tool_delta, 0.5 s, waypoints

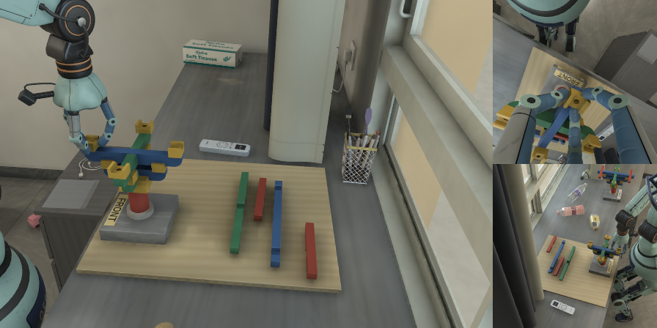R -301 452 770, -1 100 5, 8 -5 100, 27, tips 0 -20 147, 19 11 147, -19 11 147. Base. Camera 1466, 2 54 84, 100 -3 0

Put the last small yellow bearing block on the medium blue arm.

R500500500500500500505t500497500i503502500m497502500
